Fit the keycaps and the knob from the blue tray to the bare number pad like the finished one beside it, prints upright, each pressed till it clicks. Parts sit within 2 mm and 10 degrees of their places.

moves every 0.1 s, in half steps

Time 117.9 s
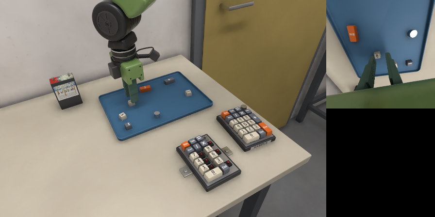C541 R470610391500600500550500413026e555475358

R489514514500512500500
R497508505500504500500
R498502500
hold
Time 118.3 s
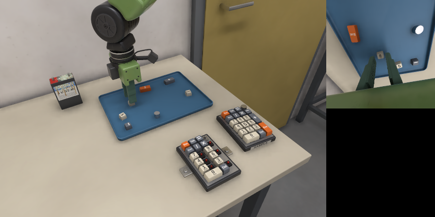C541 R469612392500600500547500412026e553477360

hold
hold
R500512500
R500522500500502500500
R498518500
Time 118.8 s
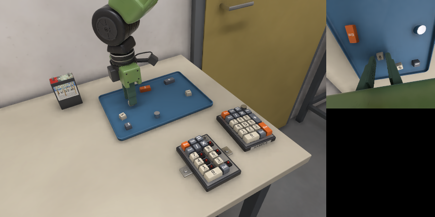C541 R469614392500600500546500411026e552478360

R500506500500500500474
R500502500
hold
hold
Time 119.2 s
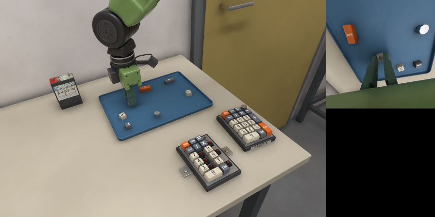C541 R469615392500600500546500411015e552478360

hold
hold
R500498500
R500490500
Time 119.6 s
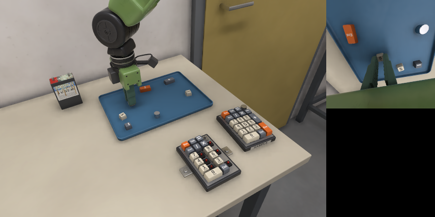C541 R469615392500600500546500411014e552478360

R502482498500498500500
R511472488500490500500
R521466476500480500500
R537464456500464500500
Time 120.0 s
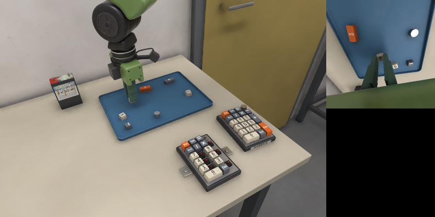C541 R471610390500600500553500415014e556474358

R551470441500452500500
R559480430500444500500
R561492429500442500500
R562500427500442498500
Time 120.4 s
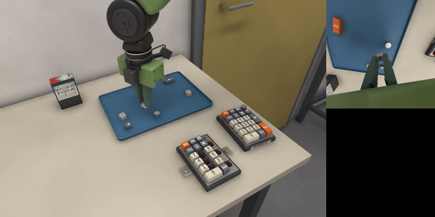C541 R483605375499600500582501442014e564464349

R562500427500440498500
R562500427498440500500
R561500429498442500500
R561500429500442498500
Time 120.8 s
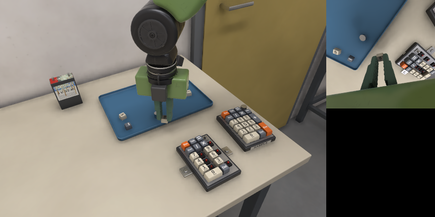C541 R495605362499600500598500478014e571456340

R562500427500440498500
R562500427498440500500
R561502431498444500500
R548506442500454500500
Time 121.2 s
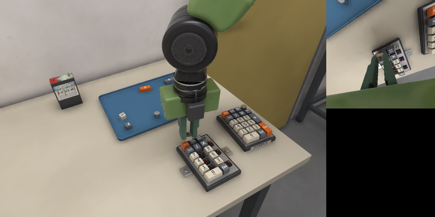C541 R510606344499600500596501527014e578450331

R535510458500466498500
R521508476498478498500
R511506488498488500500
hold
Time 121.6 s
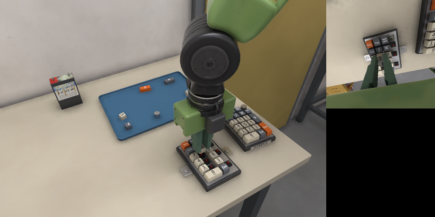C541 R515607338500600500589500545014e580449328

hold
hold
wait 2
R500508498
R500514498
